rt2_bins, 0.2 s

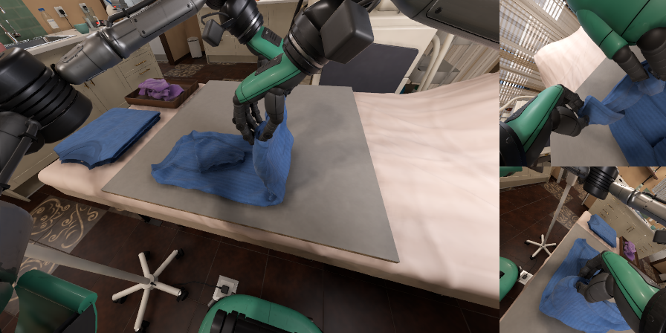R 430 81 988, -1 0 -100, 2 100 0, 4, tips 16 41 123, 21 58 125, 4 61 124, -12 56 122, -27 57 109. L 604 74 989, 23 0 -97, 2 100 1, 2, tips 15 -41 122, 20 -58 124, 4 -59 125, -12 -55 122, -28 -56 109. Base. Head 15 35. Camera 191 23 1188, 63 21 -75, 25 -97 -6

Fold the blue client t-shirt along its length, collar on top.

0 129 110 128 127 127 123 255 128 128 128 128 128 128 128 128 128 128 128 128 128 128 128 129 107 128 129 127 126 255 128 128 128 128 128 128 128 128 128 128 128 128 128 128 128 129 140 131 128 128
